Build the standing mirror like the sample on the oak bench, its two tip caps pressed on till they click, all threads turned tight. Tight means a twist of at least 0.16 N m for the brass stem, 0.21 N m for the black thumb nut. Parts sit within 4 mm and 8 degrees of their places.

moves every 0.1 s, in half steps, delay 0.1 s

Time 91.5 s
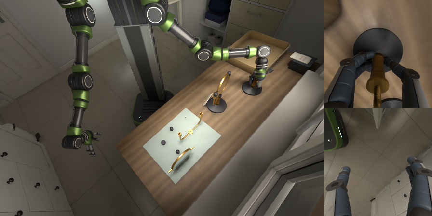C557 R350739344500600500488500401126t500425646i512574647m488574647e356651406 L626727433500600500508500400017t500519645i512485647m488485645e540667463

hold
Lt500477489i500523490m500515494
Lt500492497i500508497m500505498
Lt500501500i500499500m500499500
Lt500502500i500498500m500498500
Lt500503500i500497500m500497500
Lt500503500i500496500m500496500
Lt500509500i500486499m500489500
Lt500507500i500485499m500491501
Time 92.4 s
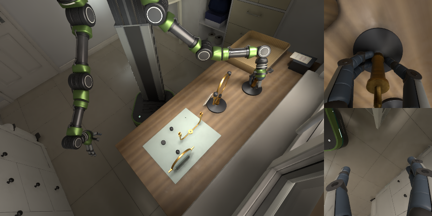C557 R350739344500600500488500401126t500425646i512574647m488574647e356651406 L626727433500600500507500400029t500525645i512479647m488479646e540666463

Lt500503500i500489499
Li500498500
L497494501i500502500
L499478502m500499500
L499456502i500502500
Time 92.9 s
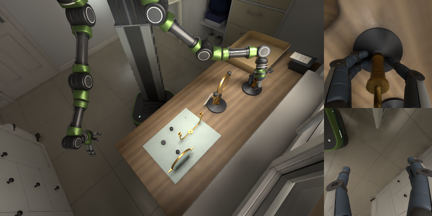C557 R350739344500600500488500401126t500425646i512574647m488574647e356651406 L626725432500600500507500400040t500529645i512471646m488473646e540667463

L501426503t500501500
L499402502
L497384501
L496374501t500497500i500504500m500504500
L487378489502504501500t500496500
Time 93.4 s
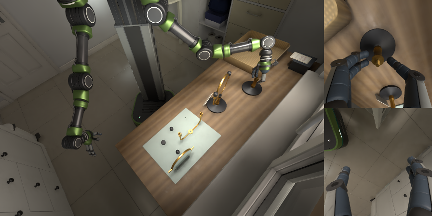C557 R350739344500600500488500401126t500425646i512574647m488574647e356651406 L626706432500600500507500400039t500529645i512472646m488473646e541665463

L475386474502510501500i500504500
L456400450502516501500t500495499i500504499m500504499
L439414432503518499500t500499500i500501500m500501500
L425432414504520499500t500494499i500504499m500505499
L417446406505520498500t500502501i500499501m500499501
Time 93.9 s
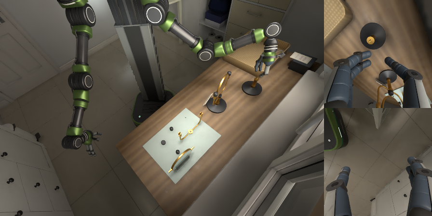C557 R350739344500600500488500401126t500425646i512574647m488574647e356651406 L617685421501600502497502400028t500523645i512477646m488478646e541665457

L412460403503522497500t500501501i500499501
L407470403502522494500
L402480406500524494500m500499500
L400484407500524494500
L397490408500524494500
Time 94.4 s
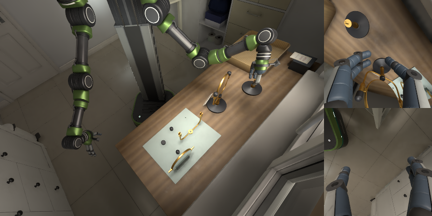C557 R350739344500600500489500401126t500425646i512574647m488574647e356652407 L595679398506600503478505403031t500524645i512476647m488477647e532669446

L396492410500524494500
L394498411500524494500
L392500415499524496500
L390506416501524496500
L389506420501524496500
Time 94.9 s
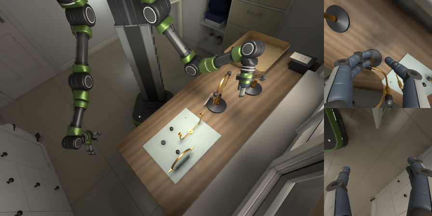C557 R350739344500600500488500401126t500425646i512574647m488574647e356652407 L575679380511599502463506407031t500524645i512476647m488477647e520674437

L386510421503524499500
L385510423503526499500
L384512427504524499500
L383514429504524499500
L382516432506524500500
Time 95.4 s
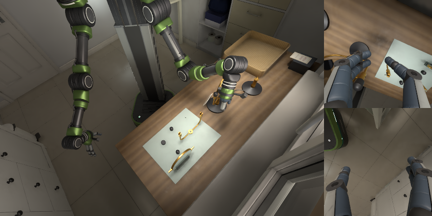C557 R350739344500600500488500401126t500425646i512574647m488574647e356652407 L548682362513599504445510417031t500524645i512476647m488477647e509676430

L381518434508524503500
L378520437510522501500
L377522439510522501500
L375524445508520501500
L374526449508520501500
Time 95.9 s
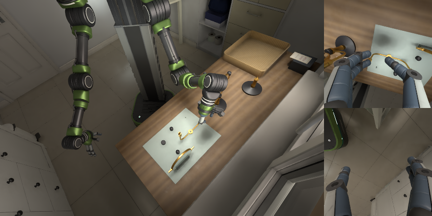C557 R350739344500600500488500401126t500425646i512574647m488574647e356652407 L524687349514599508433515427031t500524645i512476647m488477647e498676423

L373526452508518501500
L376528456508516501500
L386528463
L401528475504506501500
L424528486
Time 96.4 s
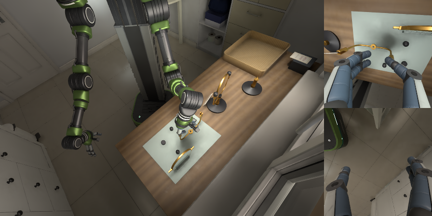C557 R350740344500600500488500401126t500425646i512574647m488574647e356652407 L499693340514598512426519435031t500524645i512476647m488477647e486676419

L450524493
L475516498
hold
L497500501
hold
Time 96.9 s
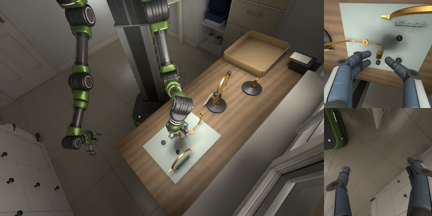C557 R350740344500600500488500401126t500425646i512574647m488574647e356652407 L492696339514598513426519436031t500524645i512476647m488477647e484677419

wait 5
L501508504500498500500
L502520505500496500500
L502536505
L501542504
L499540502
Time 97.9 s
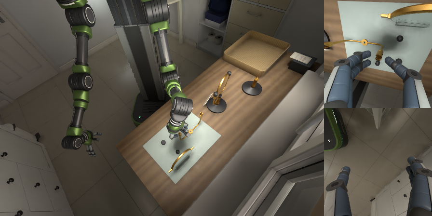C557 R350740344500600500488500401126t500425646i512574647m488574647e356652407 L492702339514598513427519434031t500524645i512476647m488477647e483679421

L499530502
L499518502
hold
hold
Lt500496500i500505500m500504500
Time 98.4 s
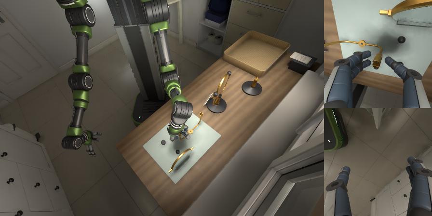C557 R350740344500600500488500401126t500425646i512574647m488574647e356652407 L492706339514598513427519434031t500524645i512476647m488477647e483680423

Lt500495500m500505500
Lt500495500i500506500m500505500
Lt500495500i500506500m500505500
Lt500495500i500506500m500505500
Lt500495500i500506500m500505500
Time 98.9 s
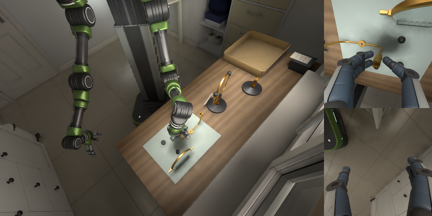C557 R350740344500600500488500401126t500425646i512574647m488574647e356652407 L492706339514598513427519434016t500517646i512484647m488483647e483680423

Lt500495500i500506500m500505500
Lt500500499i500506500m500505500
Lt500501500i500501500m500505500
Lt500493497i500505497m500504498
Lt500480491i500513493m500511494
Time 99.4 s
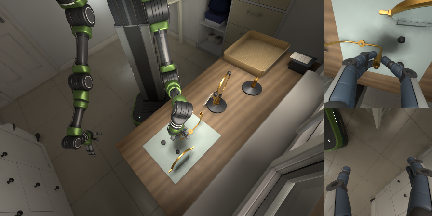C557 R350740344500600500488500401126t500425646i512574647m488574647e356652407 L492706339514598513427519434009t500515645i512489647m488489647e483680423

Lt500471484i500521489m500519490
Lt500478489i500517492m500516492
Lt500481491m500516493
Li500517492
Li500518492m500517492
Lt500480490
hold
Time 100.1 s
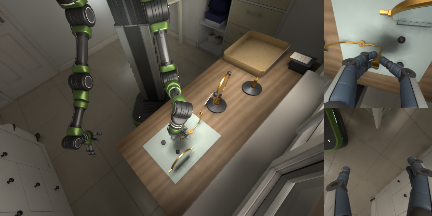C557 R350740344500600500488500401126t500425646i512574647m488574647e356652407 L492706339514598513427519434004t500511644i512490646m488489646e483680423

L499494502t500479489i500519491m500518491
L499478502t500478489m500519491
L501458503498500499500t500478488i500520490
L508436501t500477488m500520490
L523422502496500499500i500521490m500521490
L549416505494498498500t500477487i500521489m500521489
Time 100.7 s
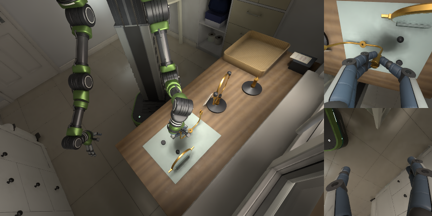C557 R350740344500600500488500401126t500425646i512574647m488574647e356652407 L494697339514598512427518434004t500510644i512490646m488489646e484678420

L579418511491498497500t500474485i500524488m500523488
L603432522487500495500m500524488
L618444532483500494500i500524487
L625460543482500491500m500524487
L627468548483500489500
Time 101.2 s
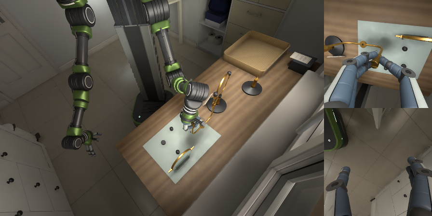C557 R350740344500600500488500401126t500425646i512574647m488574647e356652407 L515683343517599501428513432003t500510643i512491646m488489646e494676420

L625476553486498486500
L624478557488494487500
L623482561493486491500
L621484565498476495500
L621486567501470498500
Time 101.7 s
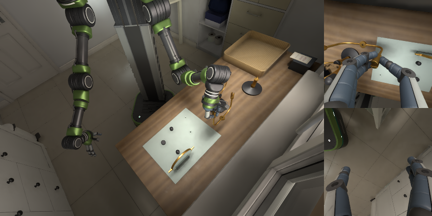C557 R350739344500600500488500401126t500425646i512574647m488574647e356652407 L543679355524597494434512426003t500510643i512491646m488489646e504677427

L619488570503466499500
L619488572504464501500
L618488574508462503500
L615488575507460505500
L615488577509460505500
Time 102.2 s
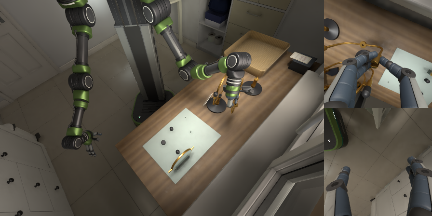C557 R350739344500600500488500401126t500425646i512574647m488574647e356652407 L571677372521598505458514410003t500510643i512491646m488489646e516673431

L614490579508458507500
L614490579509460510500
L613490581509460510500
L613490583509460510500
L612490585509462510500t500475486
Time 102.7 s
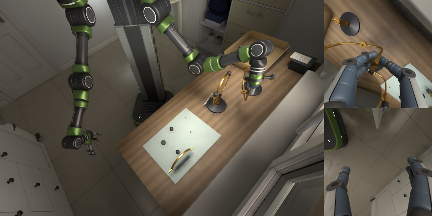C557 R350739344500600500488500401126t500425646i512574647m488574647e356652407 L596675389510598517486518403003t500510643i512491646m488489646e531666435

L610492584509462510500
L610492584507466509500
L609494581506468506500
L601496574505476504500
L589498561503484503500
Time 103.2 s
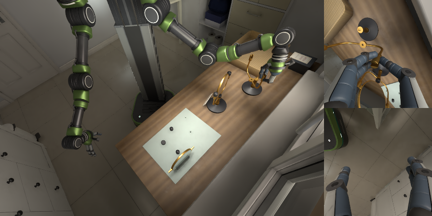C557 R350739344500600500488500401126t500425646i512574647m488574647e356652407 L618675405499597522506522403003t500510643i512491646m488489646e545653441

L570502542
L551504525
L528502510
L511500504501500498500
hold
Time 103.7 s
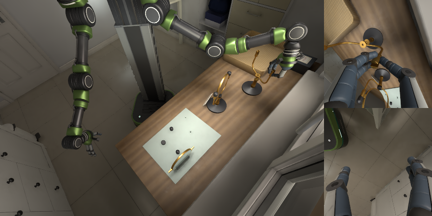C557 R350739344500600500488500401126t500425646i512574647m488574647e356652407 L629676410498597523509523403003t500510643i512491646m488489646e552645443

Lt500476487m500525486
hold
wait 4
L498498499
L501500496502500501500
L504504495
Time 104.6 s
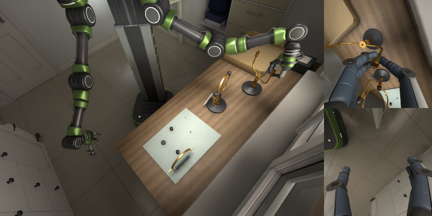C557 R350739344500600500488500401126t500425646i512574647m488574647e356652407 L629676410498597523509523403003t500510643i512491646m488489646e552645443

L503506497
L500508500
L497508501
L497508503
L497508503
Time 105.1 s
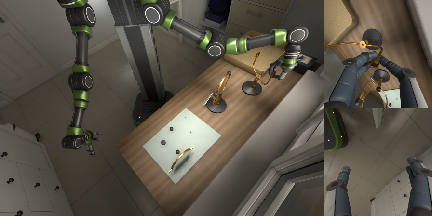C557 R350739344500600500488500401126t500425646i512574647m488574647e356652407 L630679409498597524509524403003t500510643i512491646m488489646e552644443

L497508503
L497510503
L497510501
L499510502
L499508502
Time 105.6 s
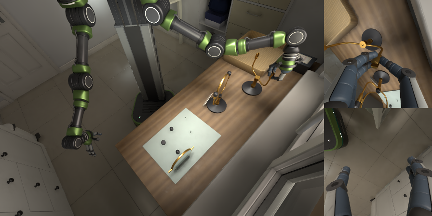C557 R350739344500600500488500401126t500425646i512574647m488574647e356652407 L630681409498597524509524403003t500510643i512491646m488489646e551645443

L499508504
L497508503
L497508503
L497506501t500476488i500525486m500526485
hold
